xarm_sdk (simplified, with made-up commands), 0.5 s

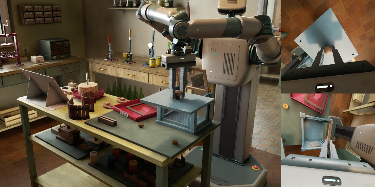R 477 -17 302, -41 -2 -91, -91 0 41, 7. L 742 93 255, 0 0 -100, 89 -46 0, 32. Base. Camera 1662 681 611, -72 -62 -31, -65 76 -1
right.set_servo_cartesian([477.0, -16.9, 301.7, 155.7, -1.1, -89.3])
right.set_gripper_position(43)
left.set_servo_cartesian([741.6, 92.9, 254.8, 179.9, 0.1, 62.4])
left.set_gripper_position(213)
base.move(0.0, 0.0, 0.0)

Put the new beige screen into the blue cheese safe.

right.set_servo_cartesian([457.9, -21.5, 305.4, 165.6, 0.2, -89.2])
right.set_gripper_position(0)
left.set_servo_cartesian([741.5, 93.1, 255.9, 179.8, 0.0, 62.4])
left.set_gripper_position(100)
